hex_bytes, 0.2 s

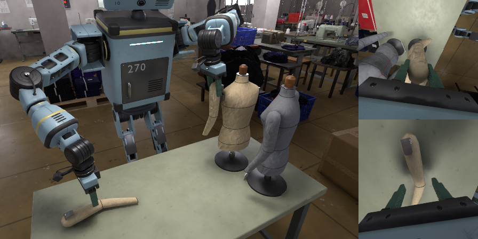R -332 653 617, 0 100 0, -62 0 78, 68. L 147 333 874, 17 98 7, -44 1 90, 43. Base. Camera 733, 0 47 88, 100 0 0

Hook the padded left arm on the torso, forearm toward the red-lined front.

8008008008008008006197ED7FA830800800800B27800800800
